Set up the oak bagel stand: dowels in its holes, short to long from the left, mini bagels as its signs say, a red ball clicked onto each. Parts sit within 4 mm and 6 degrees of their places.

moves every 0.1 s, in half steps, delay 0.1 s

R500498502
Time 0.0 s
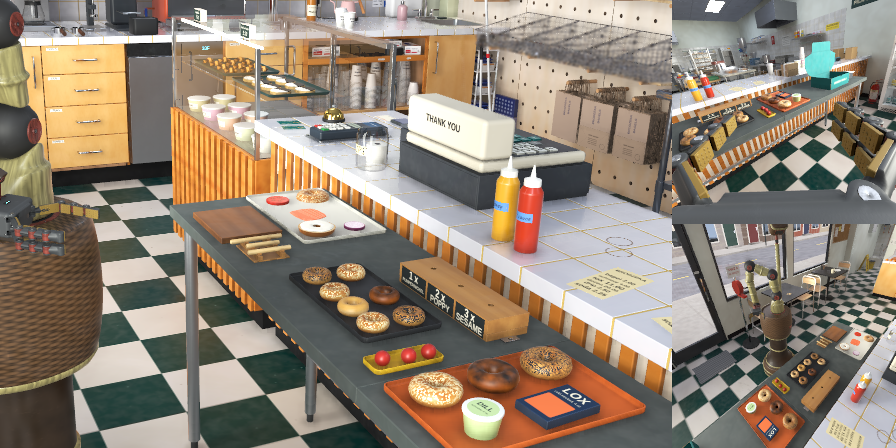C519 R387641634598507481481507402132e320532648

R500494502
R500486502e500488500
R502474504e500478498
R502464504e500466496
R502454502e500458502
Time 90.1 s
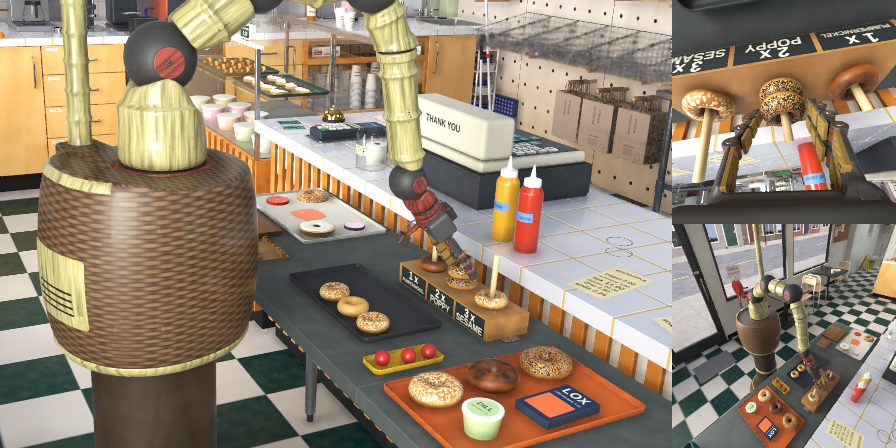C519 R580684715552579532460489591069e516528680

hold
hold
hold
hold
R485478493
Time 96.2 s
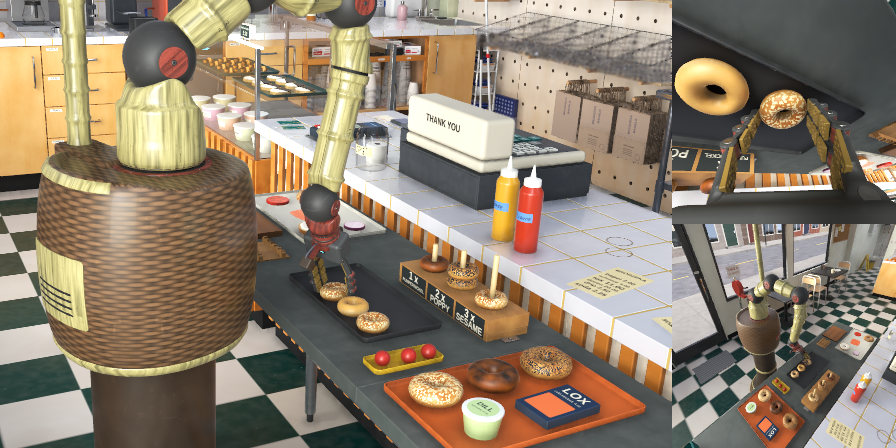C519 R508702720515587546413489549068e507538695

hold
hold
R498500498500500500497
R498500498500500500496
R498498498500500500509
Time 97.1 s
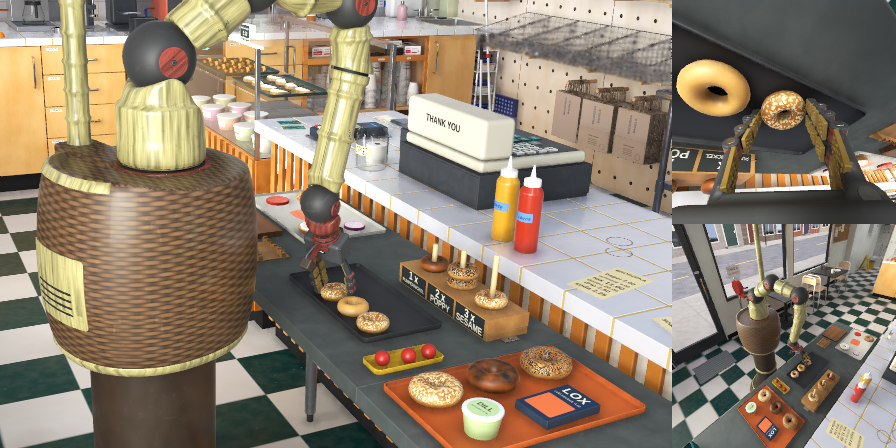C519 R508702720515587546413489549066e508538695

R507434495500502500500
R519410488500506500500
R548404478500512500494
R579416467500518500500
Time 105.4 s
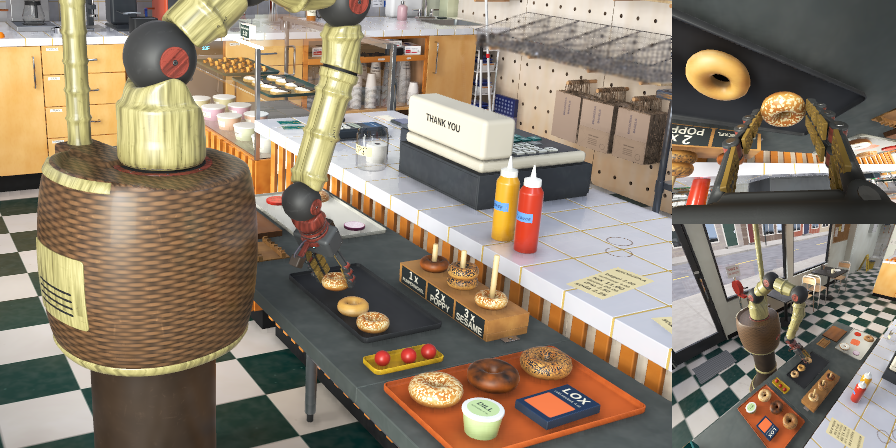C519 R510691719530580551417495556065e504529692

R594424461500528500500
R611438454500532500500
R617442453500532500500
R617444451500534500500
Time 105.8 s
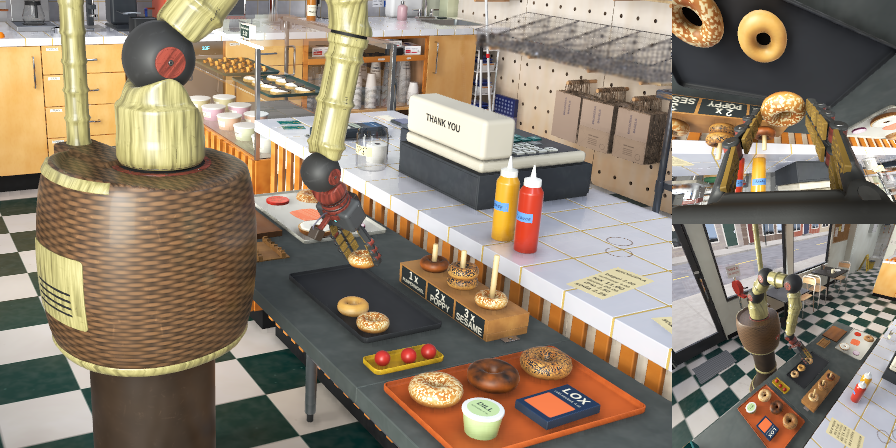C519 R529676711539580545429495570065e506514680

R615442452500534500500
R613442452500534500500
R613442452500534498500
R615442452498534498500
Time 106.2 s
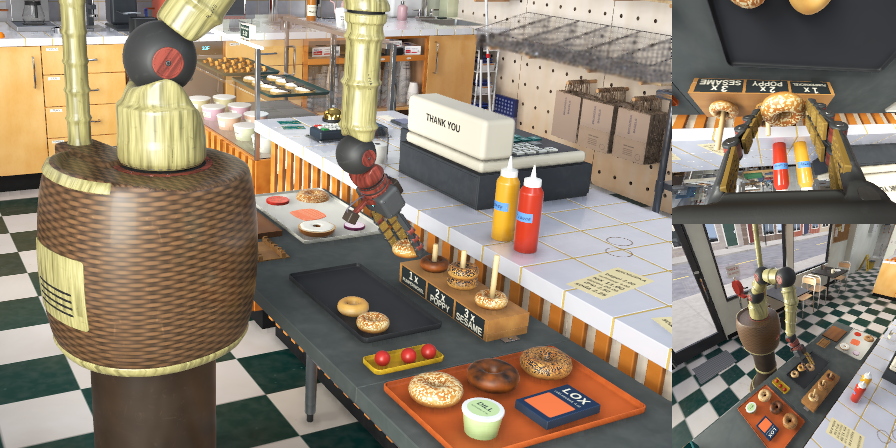C519 R550666703546581537444494583065e506506672

R615444454498534498500
R614452460500530500500
R610468466500526500500
R597482477498520500500
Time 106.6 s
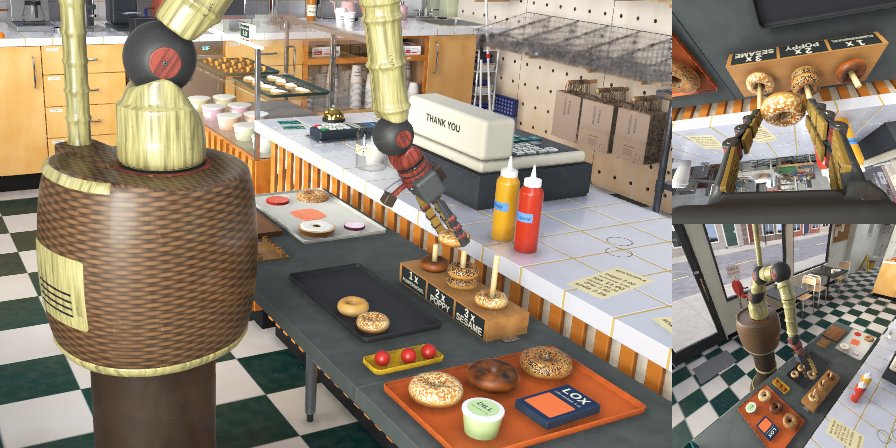C519 R576655692554581524466494594065e507500665

R580492485498514498500
R555496493500508498500
R532498497500504498500
R512498497
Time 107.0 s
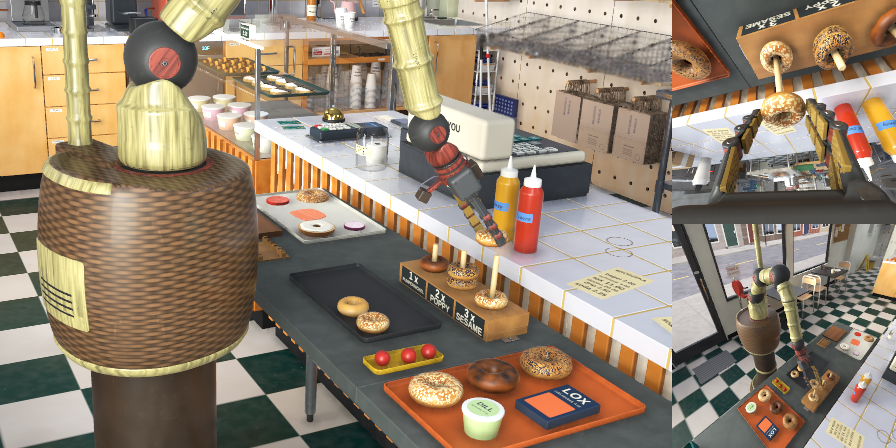C519 R591654690556581520475494597065e510503664

hold
hold
hold
hold
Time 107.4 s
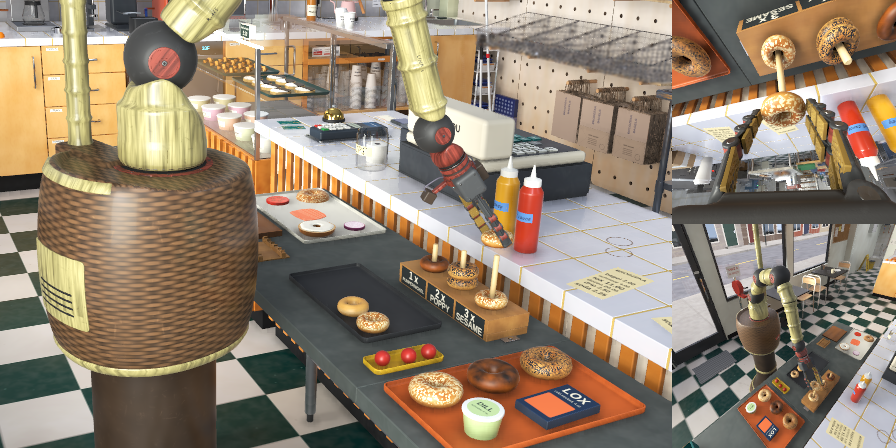C519 R592655689556580519475495597065e510503664

hold
R500496500
hold
R500494500
hold
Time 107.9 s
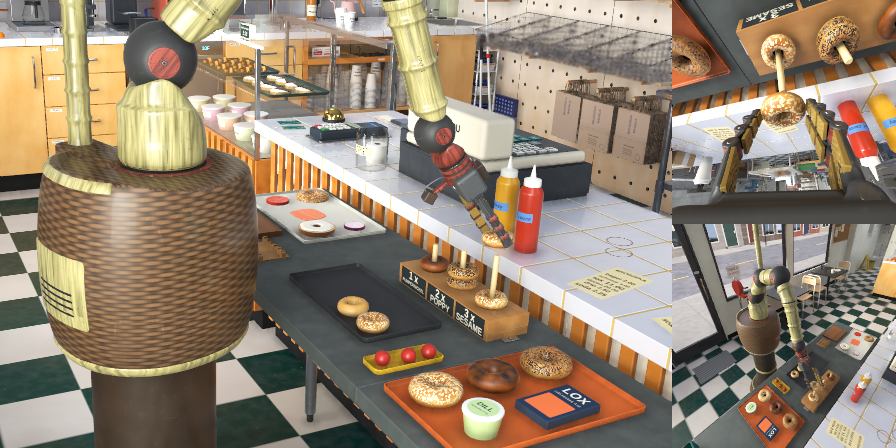C519 R593655689556580519475495597065e510504664

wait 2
R496516502
R498538502
R496556502
R498560502
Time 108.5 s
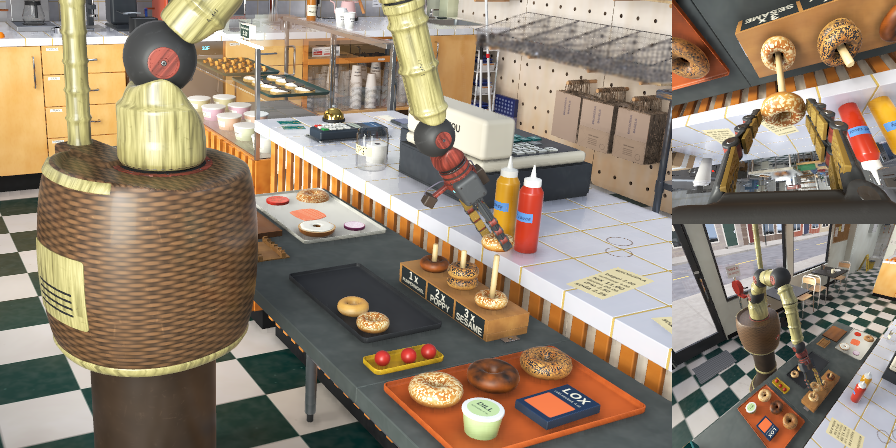C519 R593660690556580519475495597065e513509665

R496568500
R494572497
R494568497
R496558498
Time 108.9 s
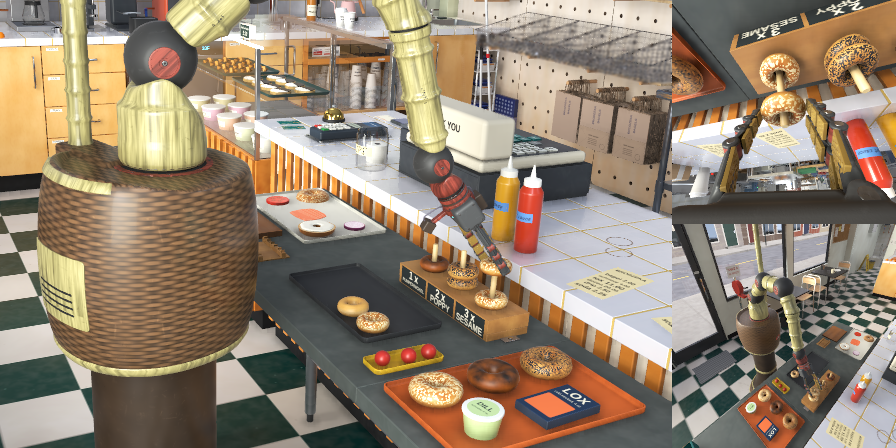C519 R593673690556581519475495597065e517519666

R496542500
R496526500500502500514
R496510500
hold
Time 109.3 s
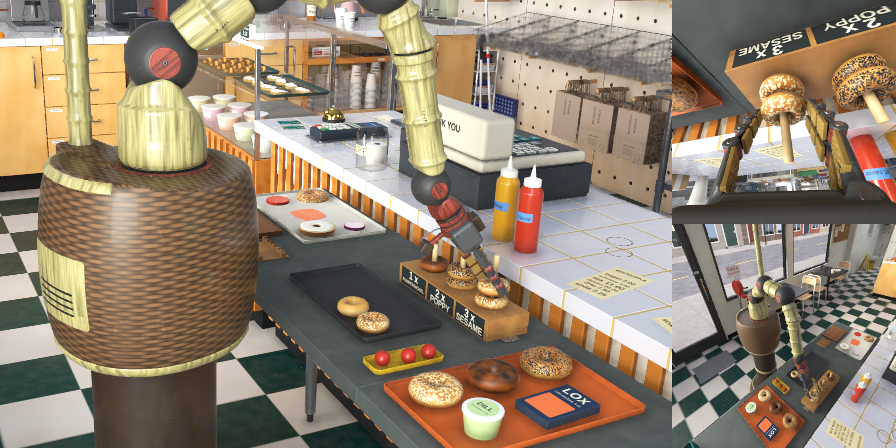C519 R593684689556581519476495597065e521528667

R496496500
hold
hold
hold
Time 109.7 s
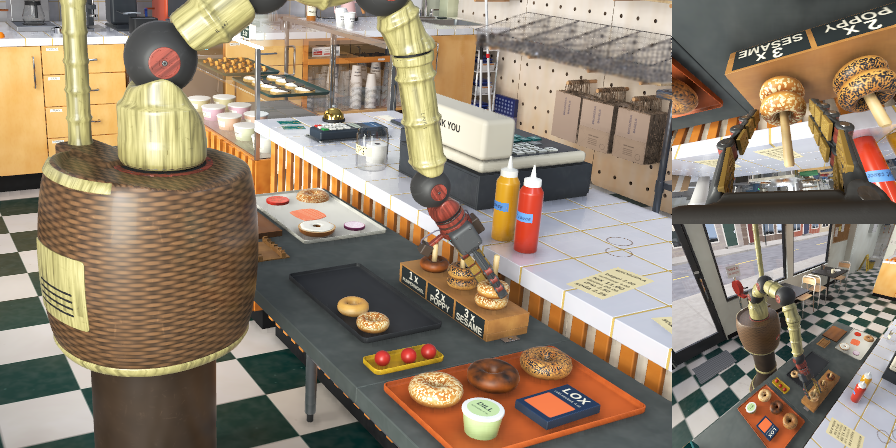C519 R593684689556581519476495597080e521528667

R498496500
hold
hold
R482474494
R463454489
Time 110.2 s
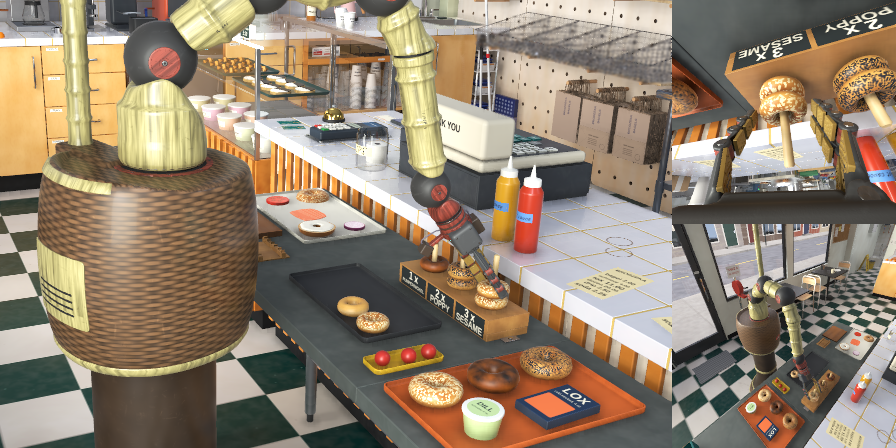C519 R592683689556581519476495597079e520527667

R433436484500504498500
R405442481502512500500
R381468483502522500500
R367502484502530500500
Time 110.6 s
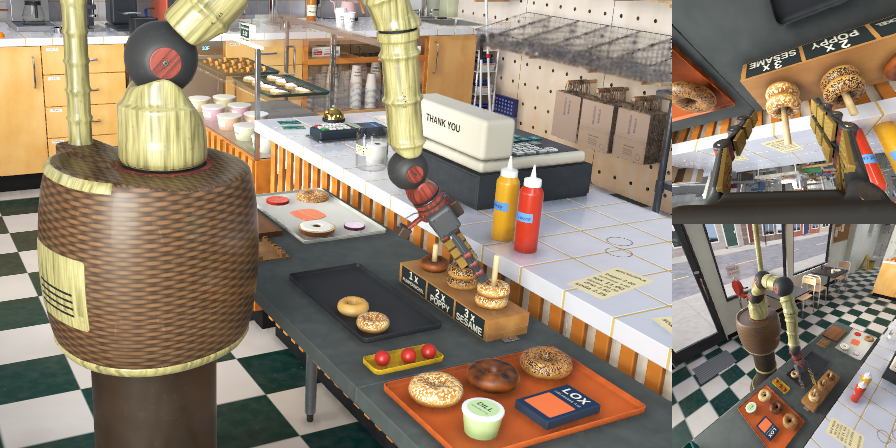C519 R575672686558580515483493598079e513514668

R361528485502532500500
R365536485502534500500
R369542486502532502500
R373542484502530500500
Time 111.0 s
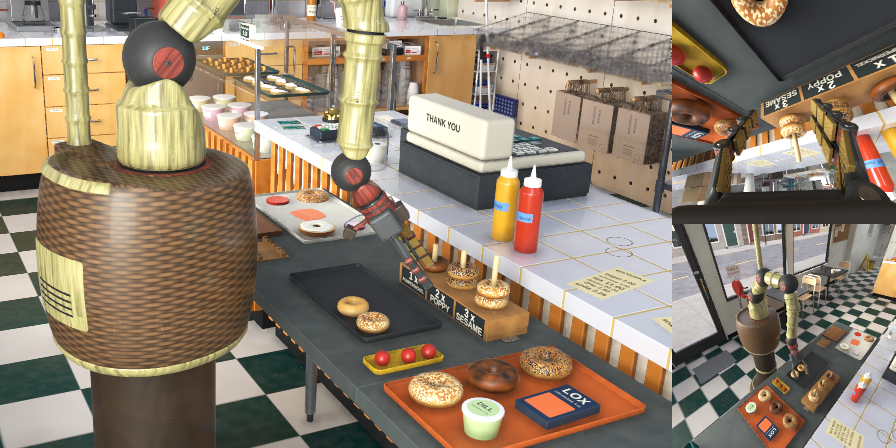C519 R548679683559580503506491599079e506519681

R391538486502526500500
R413532488502520500500
R442522493502514500500
R462514494502510500500
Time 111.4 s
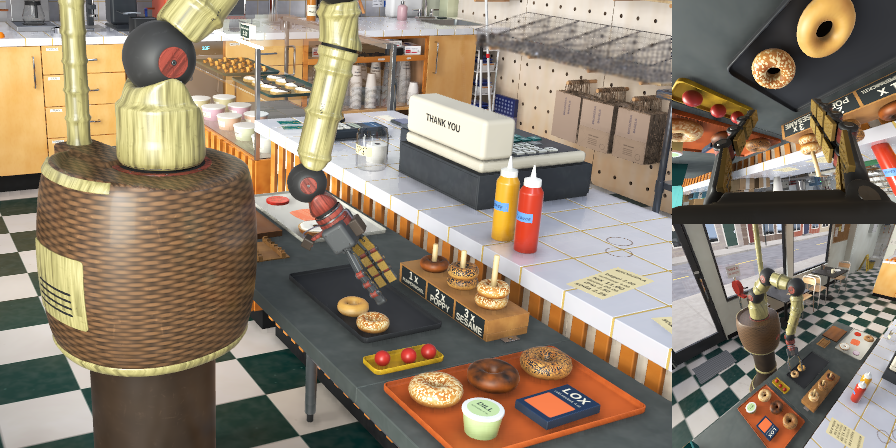C519 R529686681560580495521490597079e500528693

R482506496
Re512506519
R500498498
Re511502513
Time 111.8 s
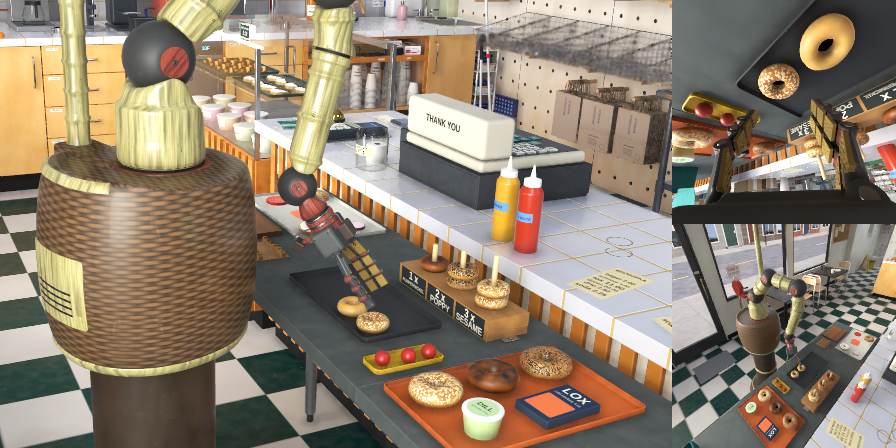C519 R527687681559580495523489597079e500529695

hold
hold
R498520498500504500500
R498544498500508500500
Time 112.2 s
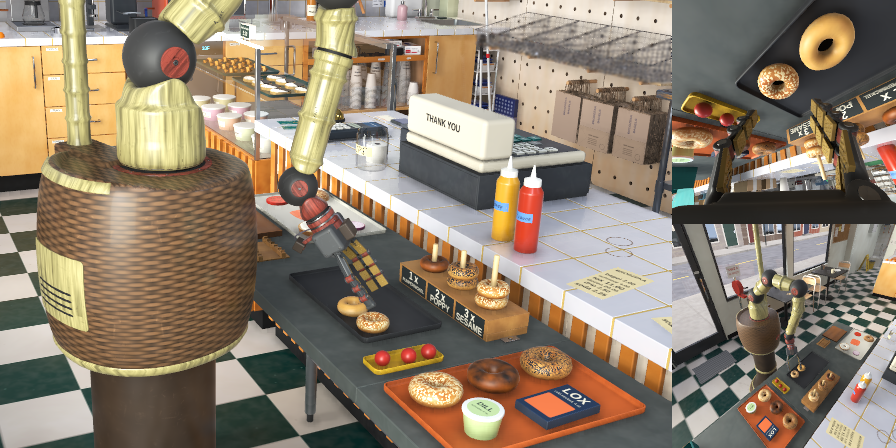C519 R527689681559580494524489596079e501531696

R498558498498508500500
R500552498
R498542498500502500500
R498528496
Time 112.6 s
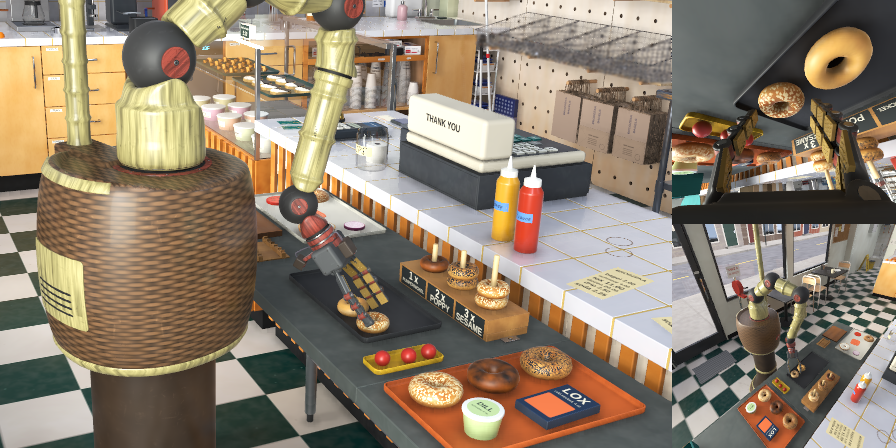C519 R528700681559580491528490596079e502542699

R498514496
hold
hold
R500496500500500500486
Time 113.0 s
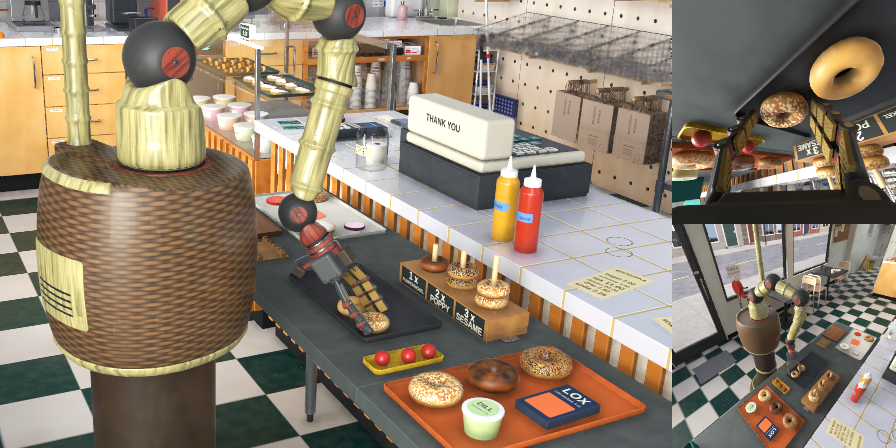C519 R527702681559580491528490595079e502545699

hold
hold
hold
hold
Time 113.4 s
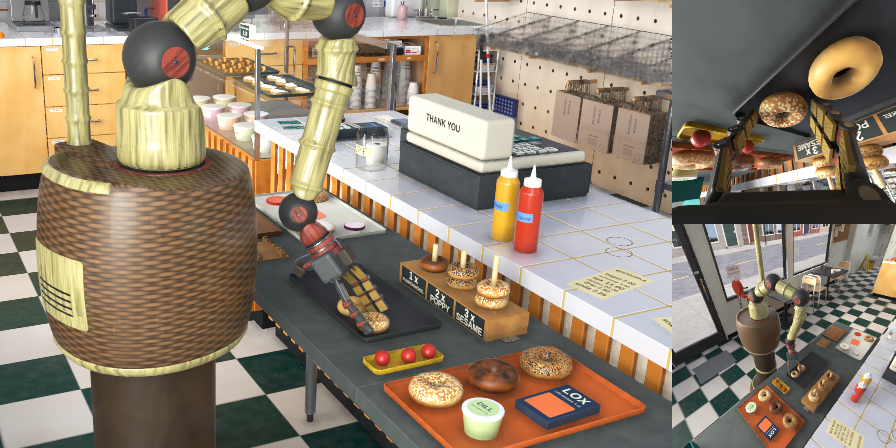C519 R527702681559580491528490595078e502545699

hold
hold
hold
hold
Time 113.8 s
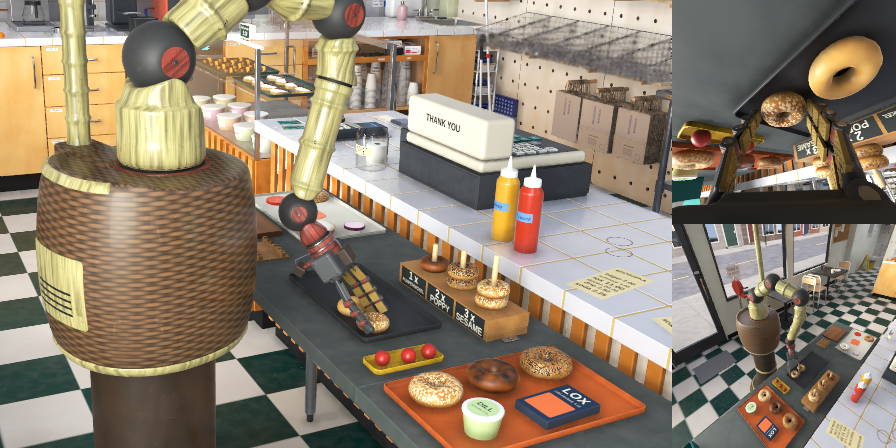C519 R527702681559580491528490595067e502544699

R500498498500500500497
hold
hold
hold
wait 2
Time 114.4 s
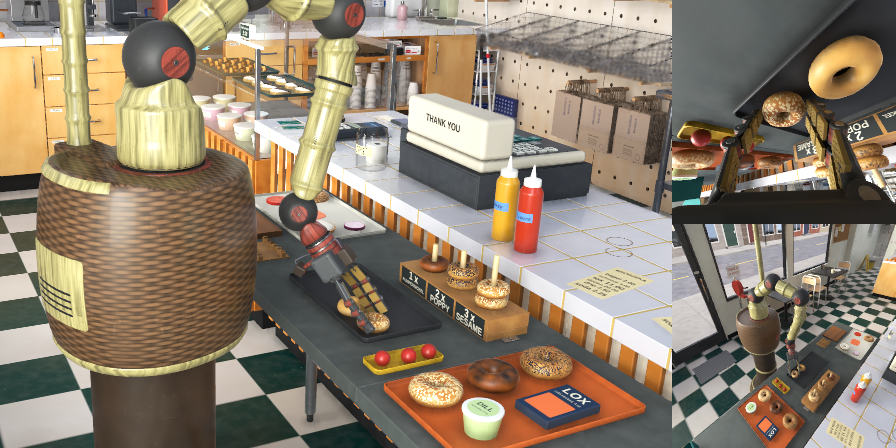C519 R528702681559580491528490595065e502544699

hold
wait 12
R498472498
R502442498
R520408502502494500500
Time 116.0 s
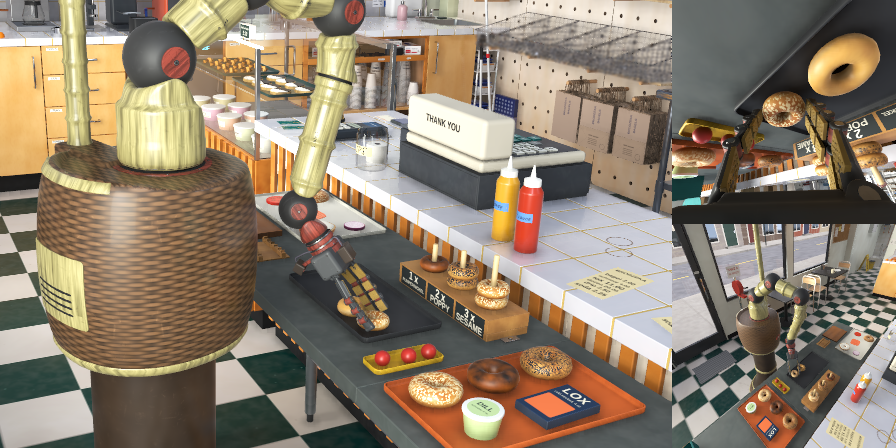C519 R528697681559580491528490595065e501539699

R540394502500488500500
R574396507500478500500
R602408509500472500500
R619416511500468500500
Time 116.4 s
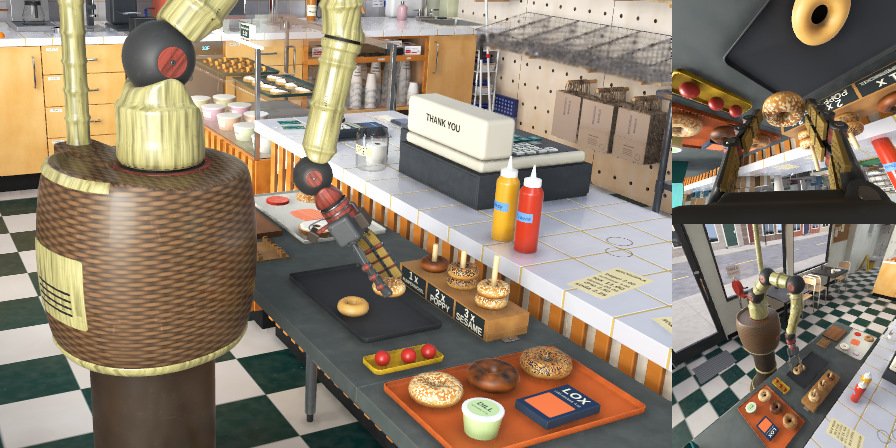C519 R541677682559580499515490598065e504517685

R621418511500468500500
R619418511500466500500
R615420513500466500500
R617428515502470498500
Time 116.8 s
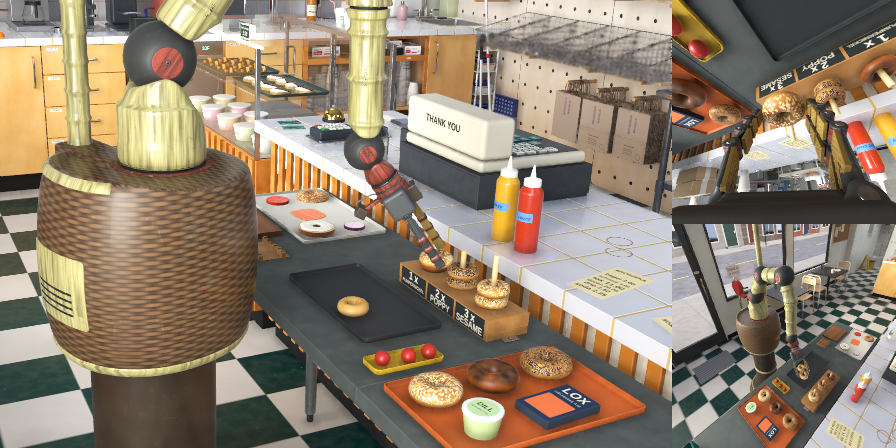C519 R566661685558581513491490599065e505503668

R615444517502474500500
R605466518500482500500
R587486516500488500500
R559498516500494498500
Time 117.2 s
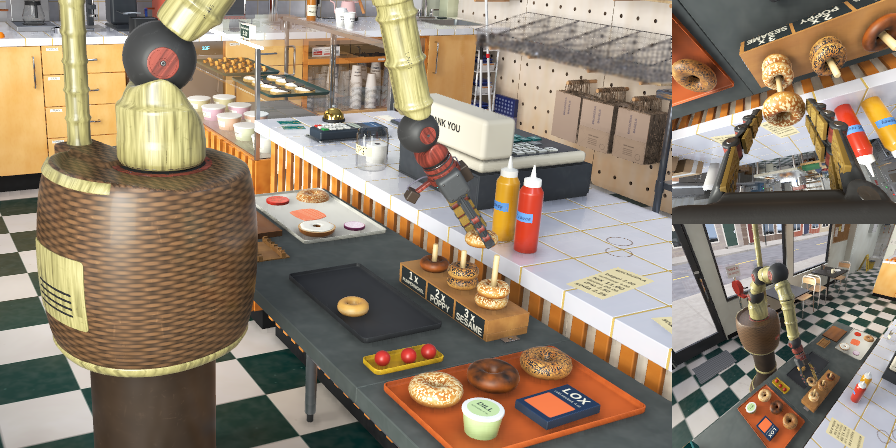C519 R586654688555581521478490597065e508501662

R535498511
R512496505
hold
hold
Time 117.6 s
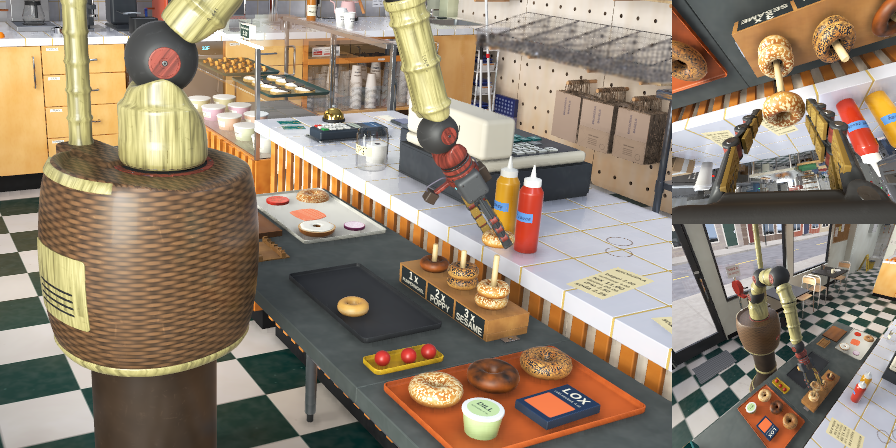C519 R593655689555581522476490597065e511504662

hold
R498498502500498500500
R498502502
R500518502
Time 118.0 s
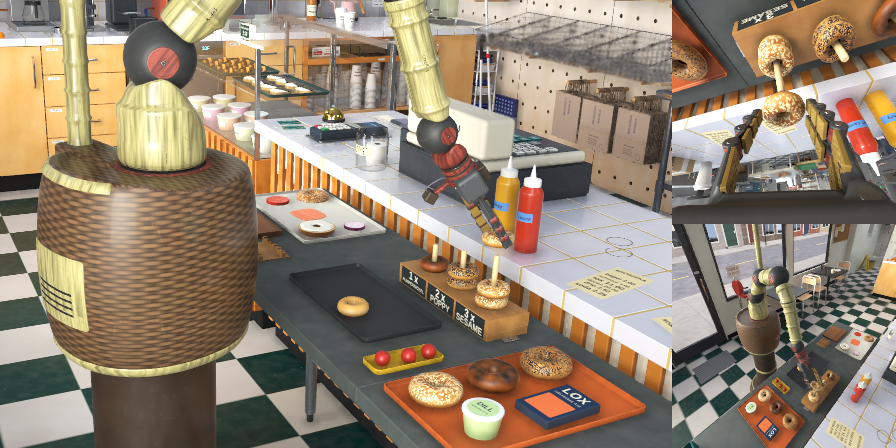C519 R593655689555581522475490596065e511504662

R498538502
R496558502
R496564500
R496566500
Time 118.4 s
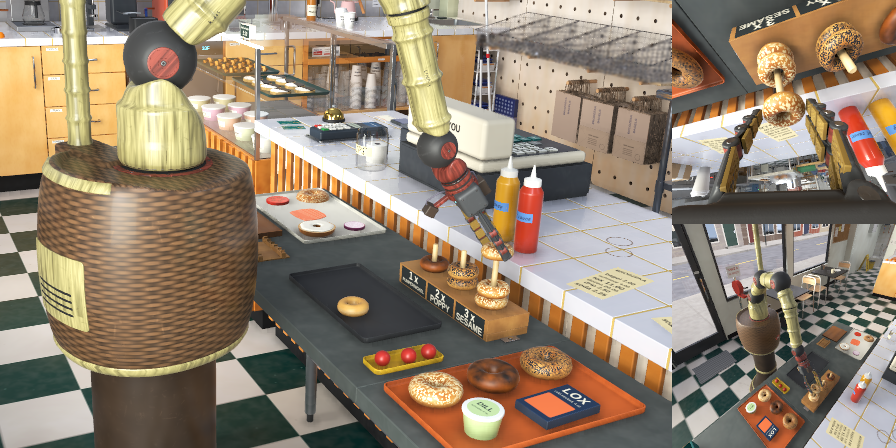C519 R593666690555581522475490596065e516513663

R496560498
R496546498
R496528500500500498515
R496512500
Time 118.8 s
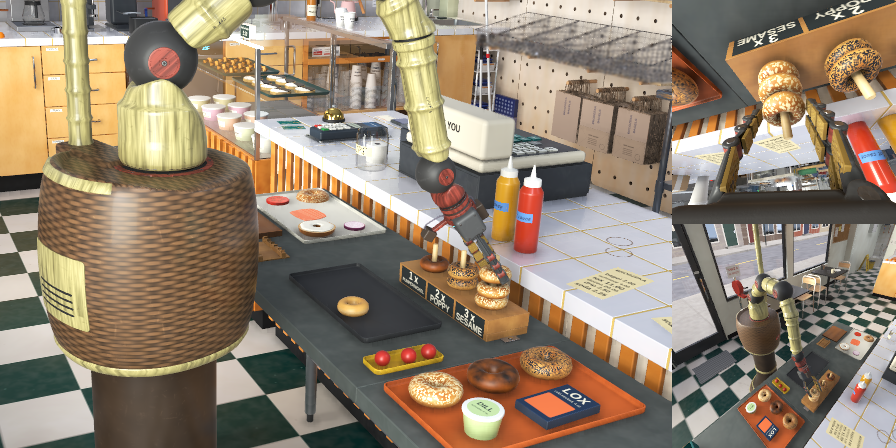C519 R593676689555581522475490596065e519521664

hold
hold
R496496500
hold
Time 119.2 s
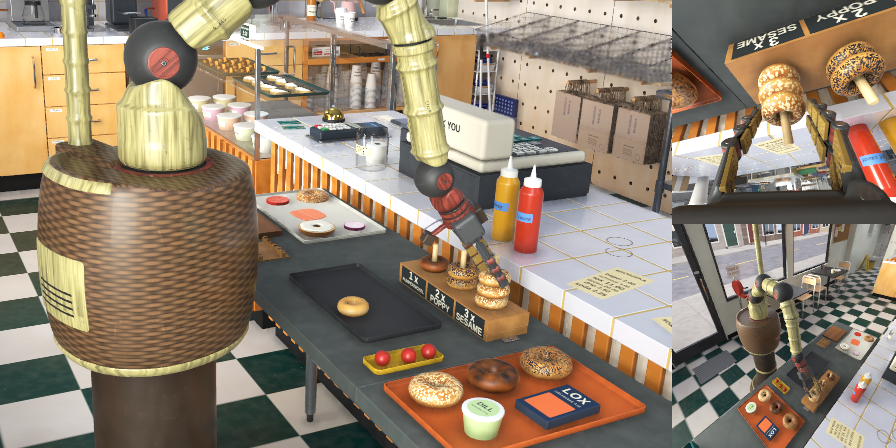C519 R593677689555580522475490596074e519523664

hold
hold
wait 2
R482474494
R463452485500502500460
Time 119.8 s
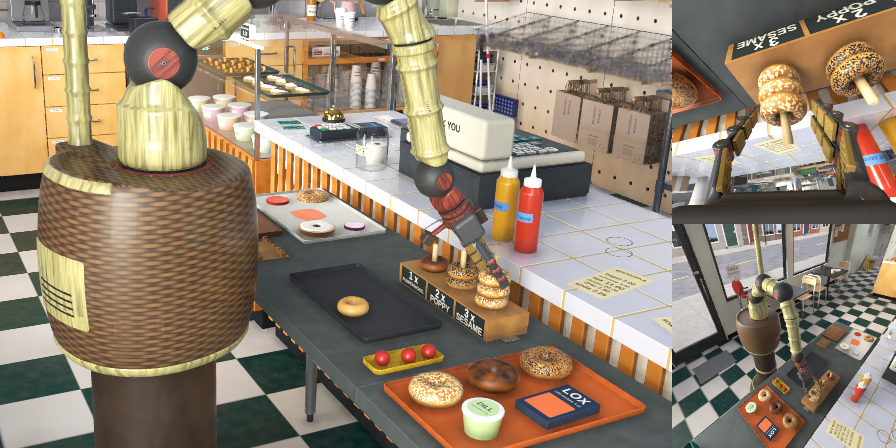C519 R593677689555580522475490596080e519523664

R437440464500510500460
R415454442500520502460
R403488421498534502500
R402522407498546502461
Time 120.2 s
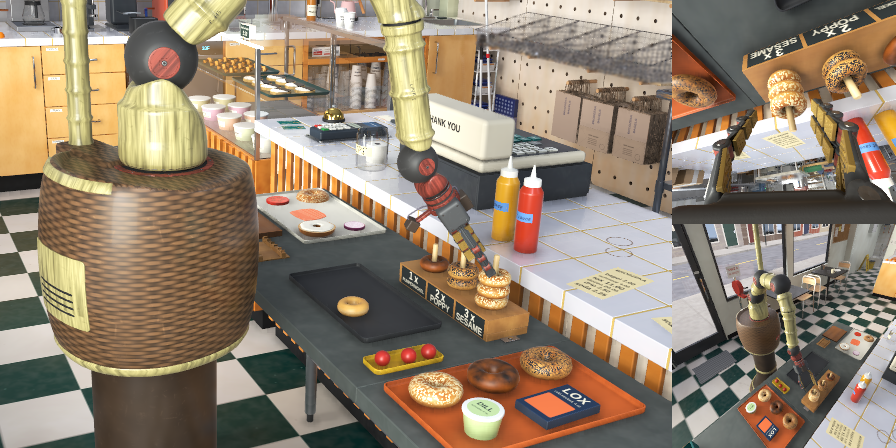C519 R580667681557581517485489598075e512510662

R403548401496552502500
R405554401496552502500
R404556405496550502500
R406552409498548502500
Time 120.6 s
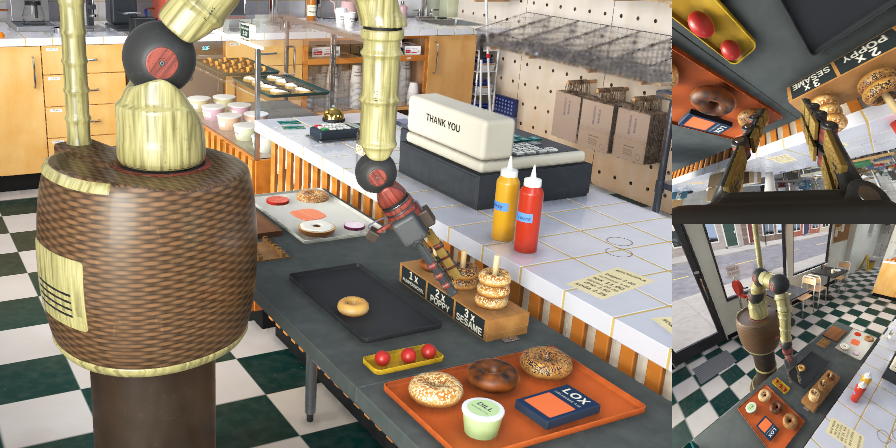C519 R561677661558582496519491598041e513517662

R417546420498542502500
R434538434498534502500
R454528454498524502500
R469518471498516502500
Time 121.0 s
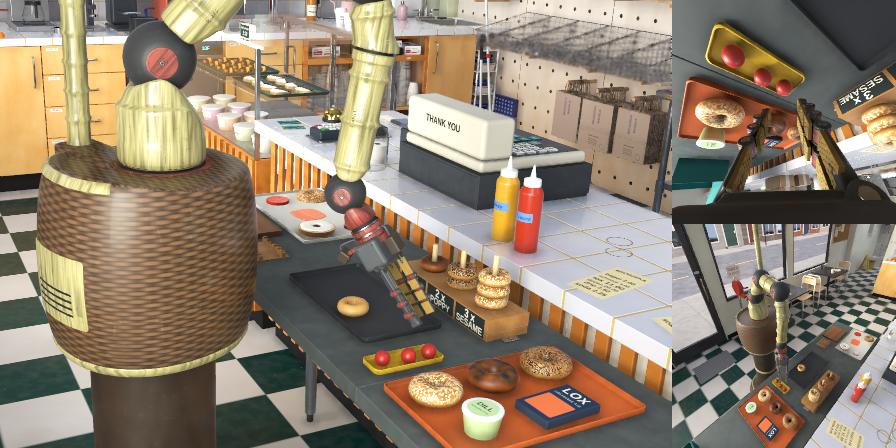C519 R546686646554582481544492589039e515526661

R483506486498510500500
R492500495
hold
hold
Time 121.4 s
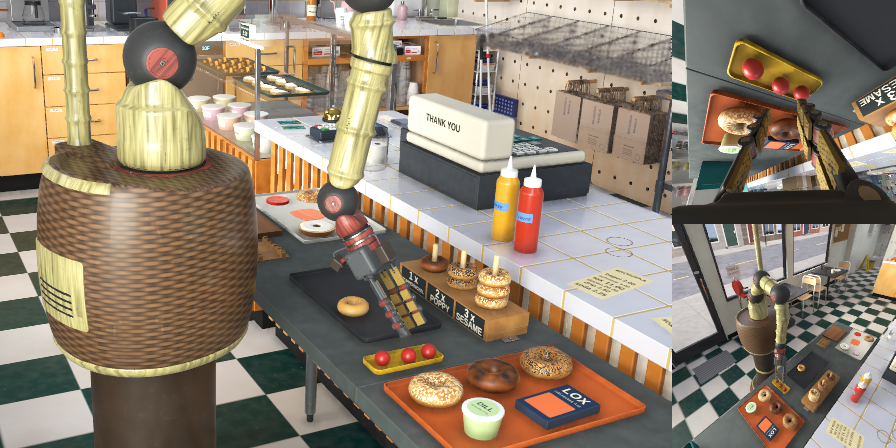C519 R543688644552582477550492587039e515527662

R500506498496484502500
R504518496492470503500
R503530494491464505500
R502536496492468503500
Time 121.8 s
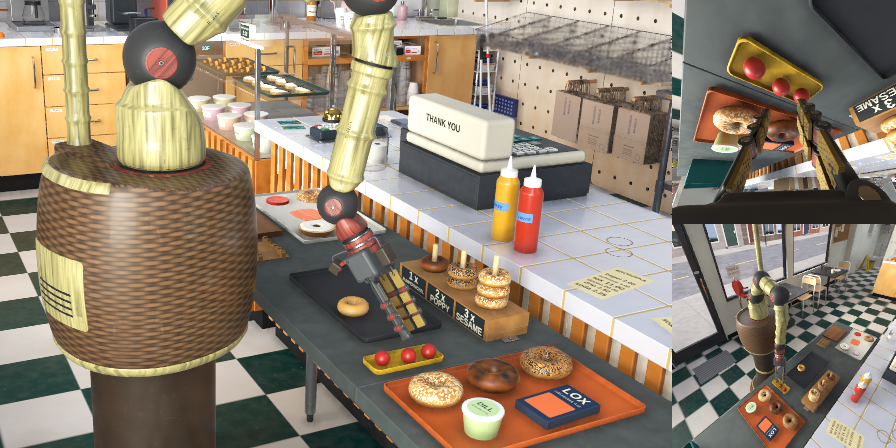C519 R544691643554582481538497592039e517531658

R500538498494480501500
R498538502
R498530502500498500500
R496522500
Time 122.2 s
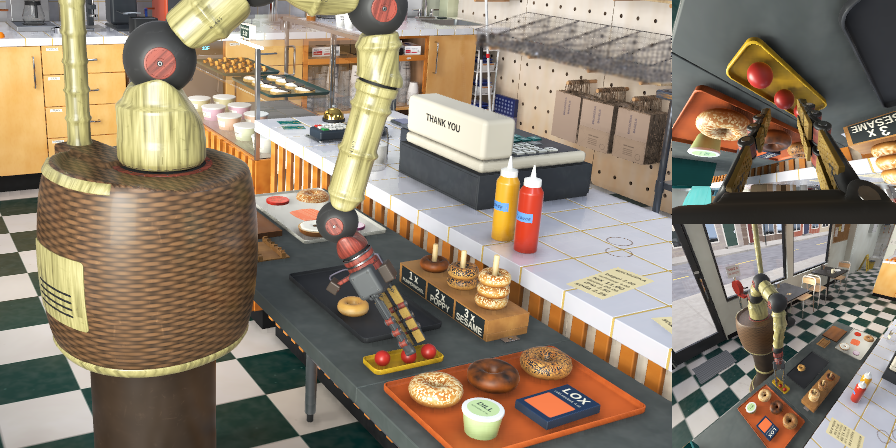C519 R545698643555582485527500596039e519538656

Re526520504
R496500500
hold
R498498500500500500461
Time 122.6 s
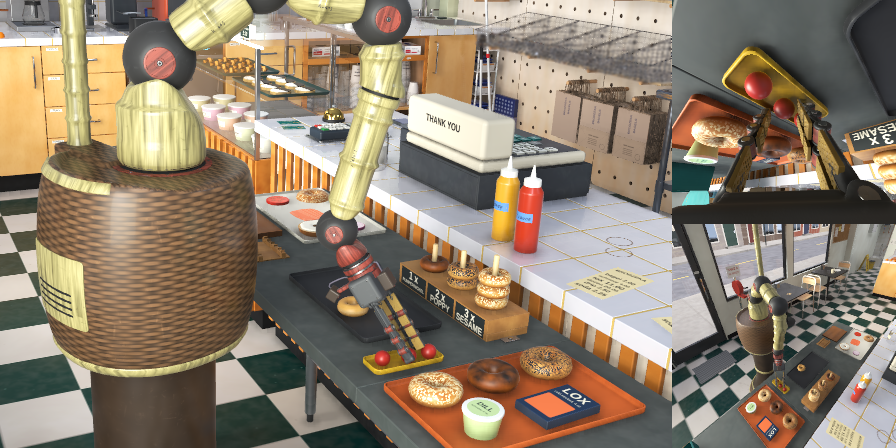C519 R544702643554583485526500597039e521541656

hold
R496496500
hold
hold
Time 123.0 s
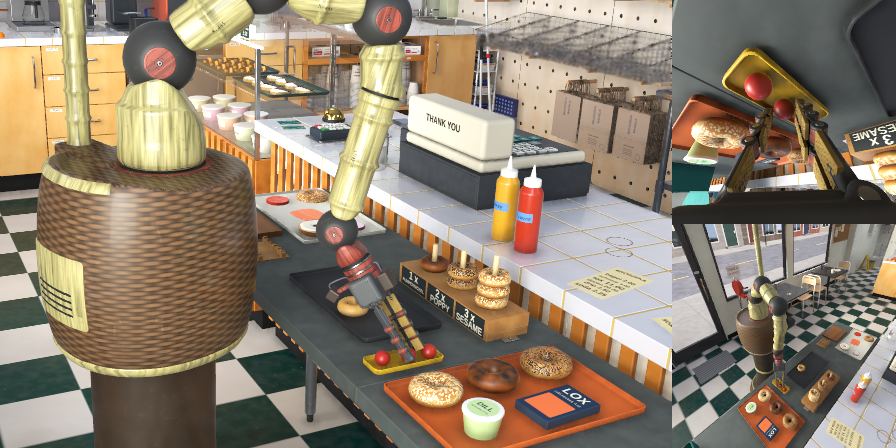C519 R544702643554583485526500597031e521541656

Re512506503
hold
hold
hold
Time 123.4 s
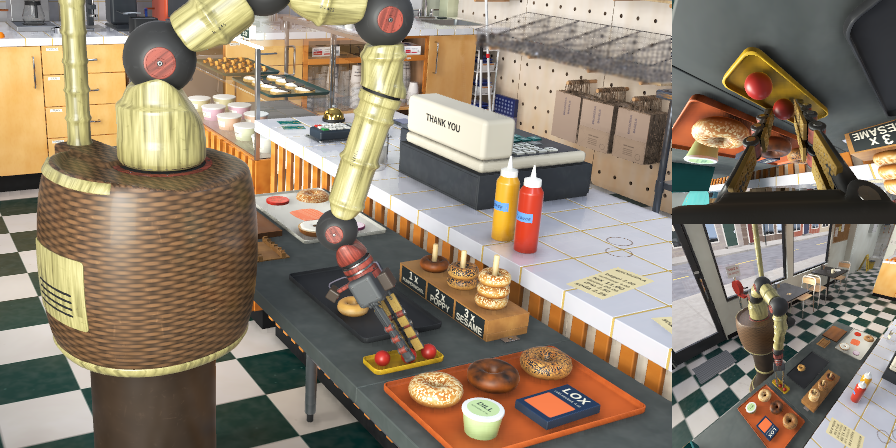C519 R544702643554583485526500597030e522541656

hold
R498472500
R499444506500498500500
R503422530500492500500
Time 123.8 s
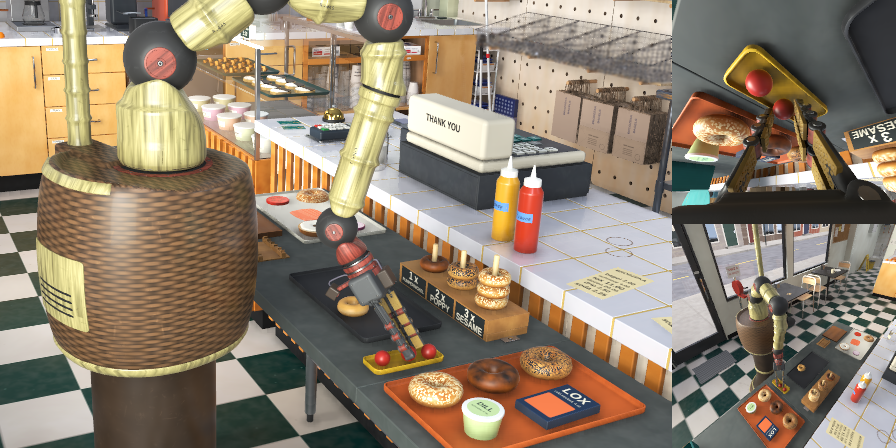C519 R545697643554583485526500597030e521536656

R508418561500484498500
R517432596500474498500
R523452621500468500500
R524466633500466500500
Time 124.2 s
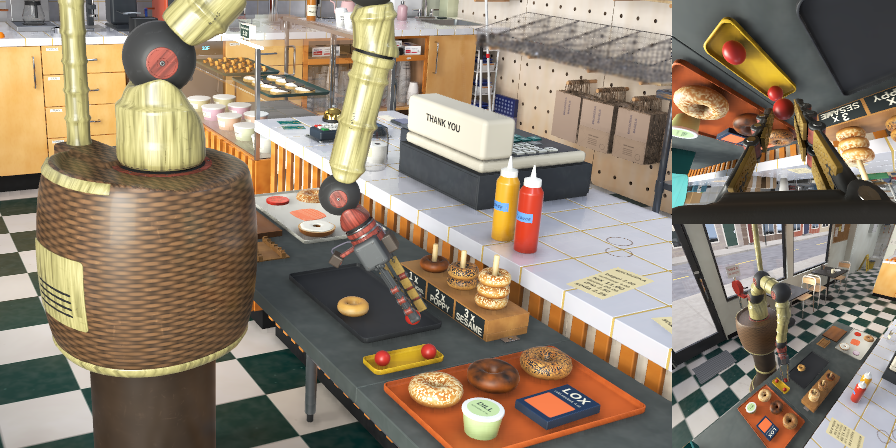C519 R548683661557582494510500599030e514522667

R524466633500464500500
R524466631502464500500
R522466631502464500500
R522466633502462500500
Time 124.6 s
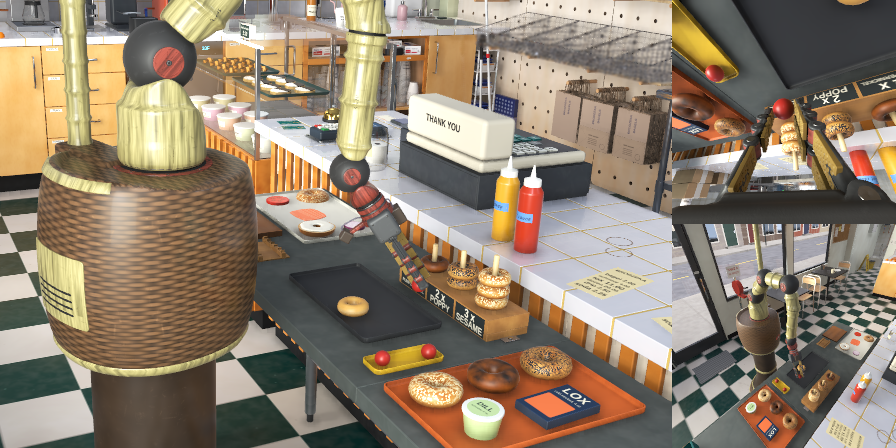C519 R553677688556582507486501599030e507516680

R524464633502462500500
R524464633502464500500
R526466633502464500500
R528474627502466500500
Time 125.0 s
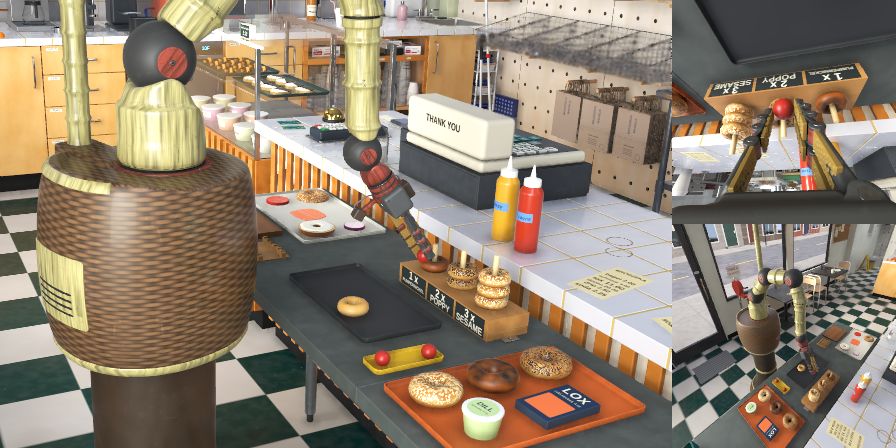C519 R558671715553582521462501592030e502511688

R533482618502472500500
R535490600502478500500
R533496579502484500500
R525500553502490498500
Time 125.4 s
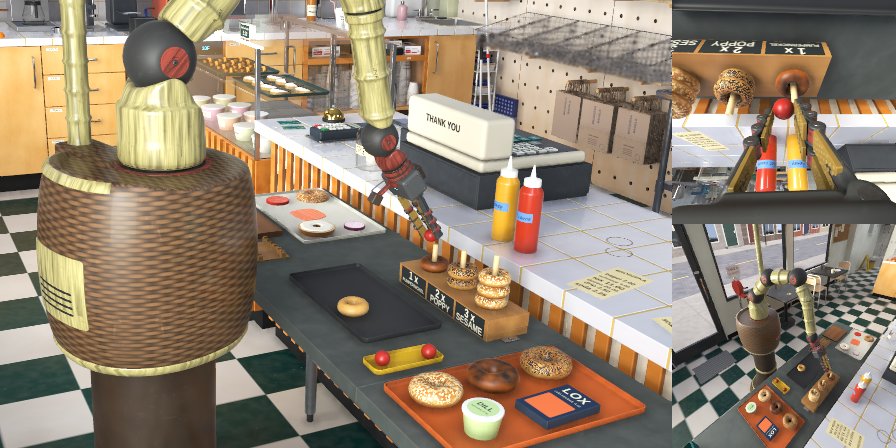C519 R565669737548582530447500585030e501513694

R517500532
R507498513
hold
R498498498500498500500
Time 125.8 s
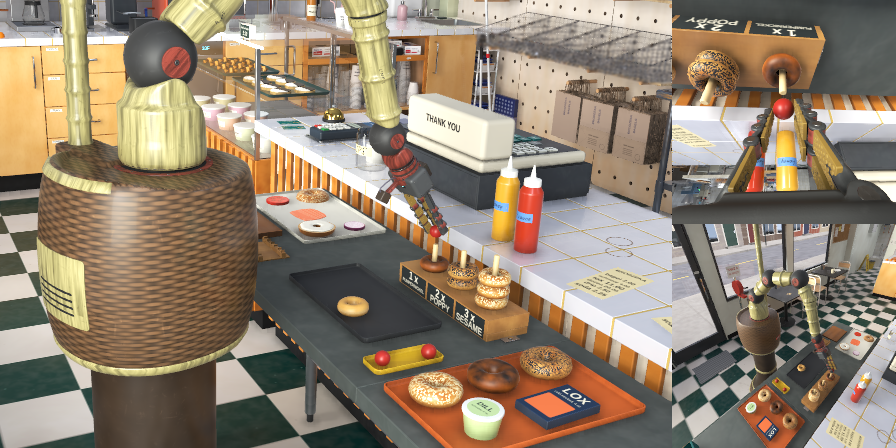C519 R567669741548582531446500584030e501515696

hold
R500498498
R500500498
R500512498
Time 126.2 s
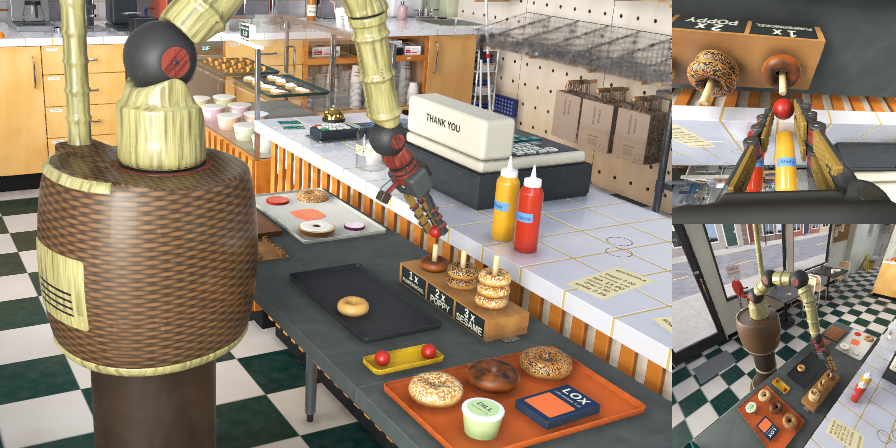C519 R567670741548582531445500583030e501515696

R502526498
R502530498
R500520498
R498510498
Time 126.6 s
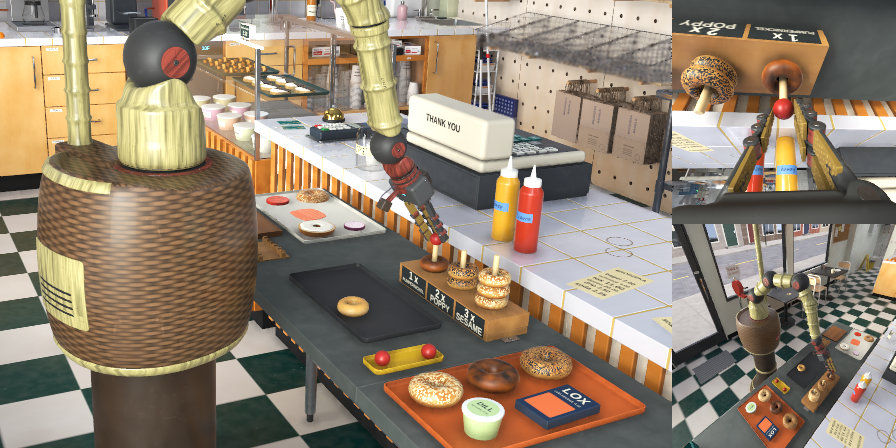C519 R568675741548582531445500584030e503520697

R498500498
hold
hold
hold
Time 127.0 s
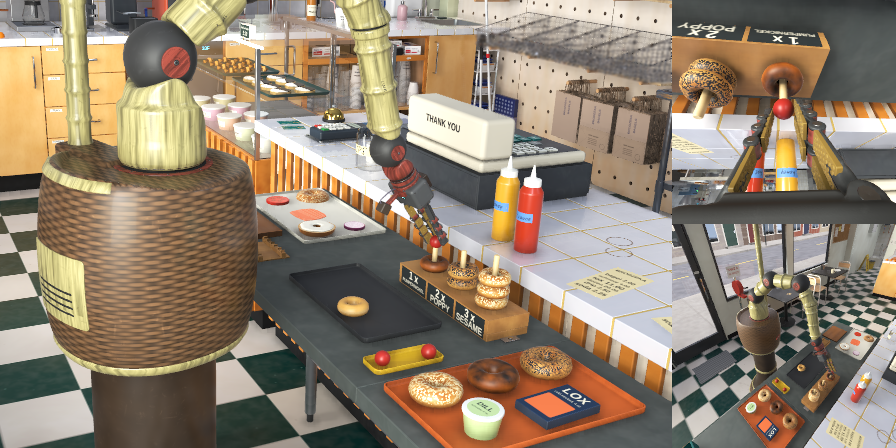C519 R568676741548582531445500584030e503521697

hold
hold
R500496496
hold
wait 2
